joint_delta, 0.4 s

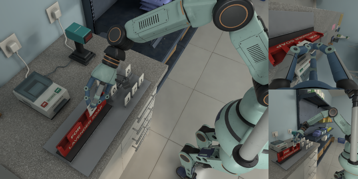R joints -34 30 86 57 52 -75, 409 492 168, -16 75 -64, 37 64 67, 0, tips 0 -7 146, 5 2 145, -10 6 147. Torso joints 269. Base. Camera 37 693 831, 38 -43 -82, -73 -68 2

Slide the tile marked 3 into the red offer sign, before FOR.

R417561372458472628519t500519487i476487481m527484479 B500500500
